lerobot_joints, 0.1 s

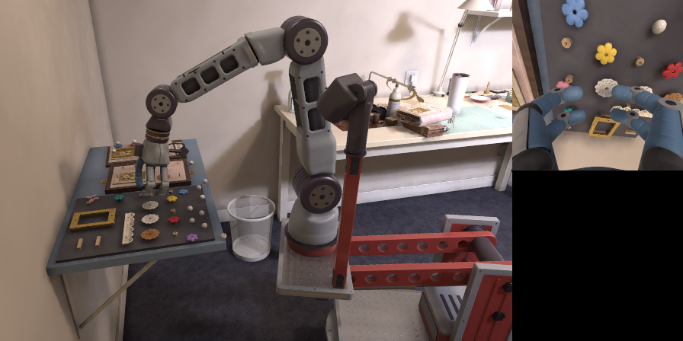R joints -16 4 114 7 48 -114, 772 151 871, 21 15 -97, -58 82 0, 37, tips 19 -26 130, 18 26 131, -18 26 131, -18 -25 131. Torso joints 153. Base. Camera 387 1019 1382, 9 -89 -44, -99 -11 0
{"j1.pos": -15.6, "j2.pos": 3.6, "j3.pos": 114.2, "j4.pos": 6.9, "j5.pos": 48.1, "j6.pos": -113.5, "grip.pos": 29, "thumb_x.pos": 18.5, "thumb_y.pos": -26.2, "thumb_z.pos": 130.5, "index_x.pos": 18.4, "index_y.pos": 26.3, "index_z.pos": 130.6, "middle_x.pos": -18.4, "middle_y.pos": 25.6, "middle_z.pos": 130.5, "ring_x.pos": -18.4, "ring_y.pos": -25.4, "ring_z.pos": 130.5, "t1.pos": 153.1, "forward.pos": 0.0, "left.pos": 0.0, "turn_left.pos": 0.0}

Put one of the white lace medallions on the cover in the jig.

{"j1.pos": -22.4, "j2.pos": 4.6, "j3.pos": 113.2, "j4.pos": 5.2, "j5.pos": 47.5, "j6.pos": -105.8, "grip.pos": 29, "thumb_x.pos": 18.5, "thumb_y.pos": -27.0, "thumb_z.pos": 130.2, "index_x.pos": 18.4, "index_y.pos": 26.2, "index_z.pos": 130.6, "middle_x.pos": -18.4, "middle_y.pos": 25.9, "middle_z.pos": 130.6, "ring_x.pos": -18.4, "ring_y.pos": -25.6, "ring_z.pos": 130.6, "t1.pos": 153.1, "forward.pos": 0.2, "left.pos": 0.1, "turn_left.pos": 0.0}
